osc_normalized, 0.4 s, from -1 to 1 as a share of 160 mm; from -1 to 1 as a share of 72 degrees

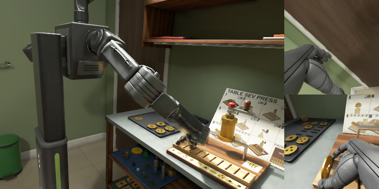R 366 -406 894, -4 71 -70, 100 6 0, 34, tips 13 7 105, 13 68 105, 5 38 52, -9 36 47, -19 35 43. L 293 608 1241, 31 14 -94, -85 -40 -34, 81, tips 13 10 103, 18 -89 104, 3 -90 105, -11 -90 102, -24 -88 86. Base. Camera -287 -917 1304, 60 76 -24, 79 -60 6

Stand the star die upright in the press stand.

[0.000, -0.004, 0.030, 0.000, 0.000, 0.000, 0.07, -0.002, -0.070, 0.000, -0.003, 0.070, 0.006, 0.000, 0.000, 0.000, 0.000, 0.000, 0.000, 0.000, 0.000, 0.000, 0.000, 0.000, 0.000, 0.000, 0.000, 0.000, -1.00, 0.000, 0.000, 0.000, 0.000, 0.000, 0.000, 0.000, 0.000, 0.000, 0.000, 0.000, 0.000, 0.000, 0.000, 0.000, 0.000, 0.000, 0.000]
